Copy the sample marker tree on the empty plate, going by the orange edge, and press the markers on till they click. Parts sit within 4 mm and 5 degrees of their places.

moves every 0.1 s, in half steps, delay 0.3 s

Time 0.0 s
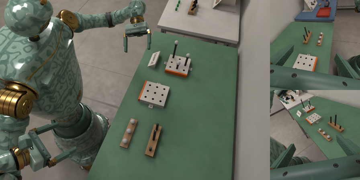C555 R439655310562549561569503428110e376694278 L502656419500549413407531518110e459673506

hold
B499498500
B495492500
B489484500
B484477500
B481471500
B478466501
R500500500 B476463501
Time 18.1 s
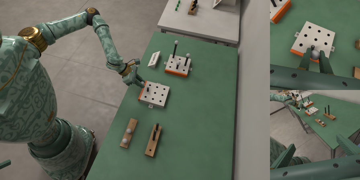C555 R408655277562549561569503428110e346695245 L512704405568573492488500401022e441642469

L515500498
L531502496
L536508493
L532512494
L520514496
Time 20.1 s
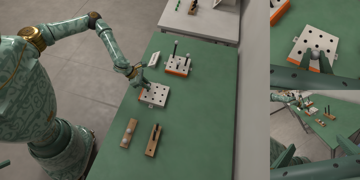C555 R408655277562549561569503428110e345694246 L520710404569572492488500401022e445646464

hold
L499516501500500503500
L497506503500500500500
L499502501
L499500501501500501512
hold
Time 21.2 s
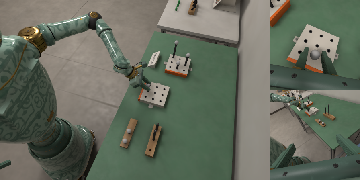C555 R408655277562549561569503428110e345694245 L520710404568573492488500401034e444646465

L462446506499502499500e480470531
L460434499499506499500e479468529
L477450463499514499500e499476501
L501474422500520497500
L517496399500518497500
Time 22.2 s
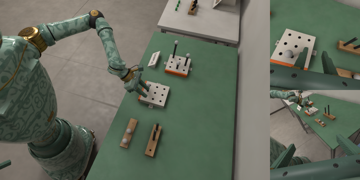C555 R408655277562549561569503428110e346694245 L516698380568571480472499404037e450641455

L515506397498516496500
L514506407499516499500
L510504430499512499500
L506504454499508499500
L503502479
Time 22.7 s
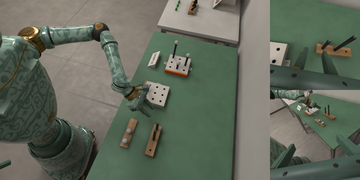C555 R408655277562549561569503428110e345694245 L521700353565569469458500409037e457644433

hold
hold
L499498501
L500500500499500499497
L507506495
L517514491500500500494
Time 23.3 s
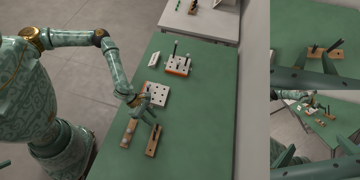C555 R408655277562549561569503428110e345694245 L522701347564569467454500411037e457646428

L523522486
L525526485501500499496
L521522489
L515516492499500499500
L508510494
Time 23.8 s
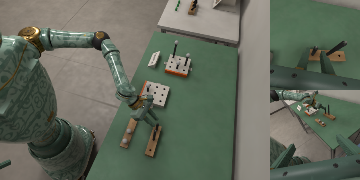C555 R408655277562549561569503428110e345694245 L526704345565569467454500411024e458649423

L506506497
hold
hold
hold
L499498501500500500476
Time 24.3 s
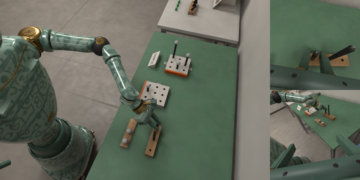C555 R408655277562549561569503428110e345694245 L530708343565568466454500411024e457652421

hold
hold
hold
L500490500
L500476500
L500458506
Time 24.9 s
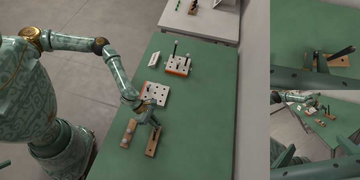C555 R408655277562549561569503428110e345694245 L530708343565568466454500411011e457652421

L498448514e505460515
L499452540500494500500
L498470574501488501500
L498486601501484501500
L496494608500484500500
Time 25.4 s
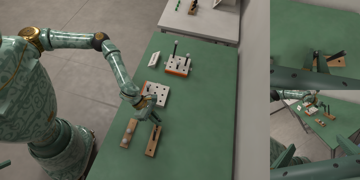C555 R408655277562549562569503428110e345694245 L529698347566568467456500410011e458645425

L498498609500484500500
L498498609500484500500
L496502605500484500500e478492569
L497510598501484501500
L498520574501486501500
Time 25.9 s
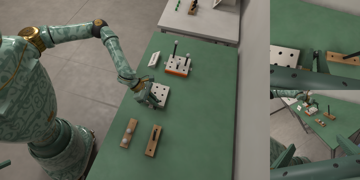C555 R408655277562549562569503428110e345695245 L528696374570568477469500405011e454642447

L498528541500490500500
L498524517500494500500
L499512504500496500500
hold
hold
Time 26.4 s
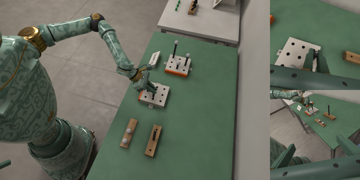C555 R408655277562549561569503428110e345695245 L527701390571568484479499402011e450644456

hold
L500502500
L500506500501500499500
L499510499
L497512500
L499510501
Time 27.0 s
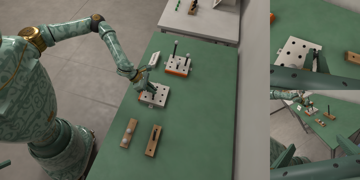C555 R408655277562549561569503428110e345694245 L527702390572568485480500402011e450644455

L499510501
L500510500
L500512500
L500510500
L500510500
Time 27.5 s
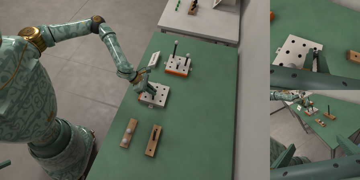C555 R408655277562549561569503428110e345694245 L527705390572568486480500402011e450646455

L499510499
L499510499
L499506501
hold
hold
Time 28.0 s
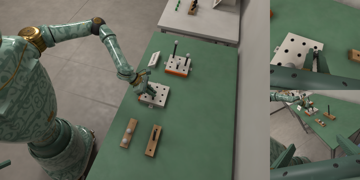C555 R408655277562549561569503428110e345694245 L527708390572568486480501402011e450648455

L500504500500500500511
hold
hold
L499498501
L492490503500500500503
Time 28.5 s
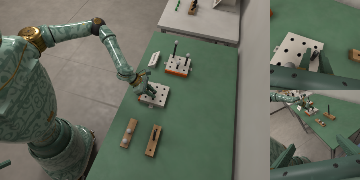C555 R408655277562549561569503428110e345695245 L527709390572568485480500402022e450649455

L480478507
L461466510500502500504e489472527
L440456513
L426466501501510501503
L427490474500520503500
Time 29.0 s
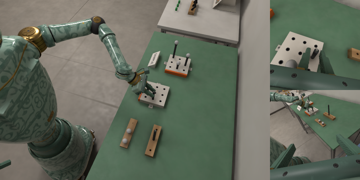C555 R408655277562549561569503428110e346695245 L523705391572567485479500402029e448646458

L432512444502524504500
L441524422502522504500e520506467
L445526409500518503504e533486438
L448526406500516503500e540446412
L448526406500518503500e537416388
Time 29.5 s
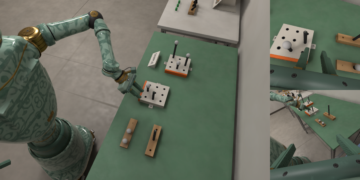C555 R408655277562549561569503428110e346695245 L505703381568569475465501406032e447644460

L452526410502520504500e527424381
L454524414502520504504e517460399
L454524420502518504500e512496419
L461518432500514503500e507506439
L472512450499510501500e504506457
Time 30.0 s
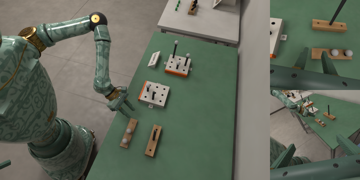C555 R408655277562549561569503428110e345694245 L494710357562571465450500413040e456630434

L485506472500508500500
L492504490500504500500
hold
hold
hold
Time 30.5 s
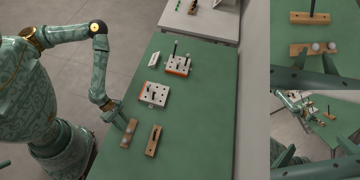C555 R408655277562549561569503428110e346695245 L488714345558571460443500418040e457631424

L507506495
L516514488500500500495
L523522483
L525526482
L519524485
L514518488
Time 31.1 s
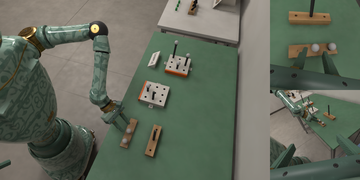C555 R408655277562549561569503428110e346695245 L490716344558571460443500418035e458634422

L508510494
L503504497
hold
L500500500
L500500500500500500465
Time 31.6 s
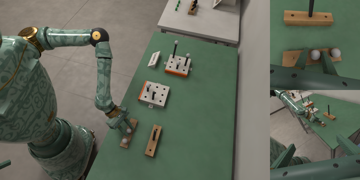C555 R408655277562549561569503428110e346695245 L495721341557571460443500418035e458638419

hold
hold
hold
L500496500
L500480500
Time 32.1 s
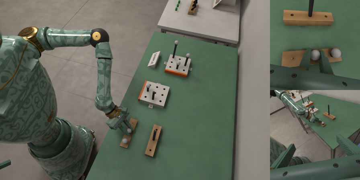C555 R408655277562549561569503428110e346695245 L495721341557571460443500418022e458638419

L502462507500498500500
L514450529500494500500
L528444555500488500500
L540450577500482500500
L547460591500478500500
L550466597500478500500
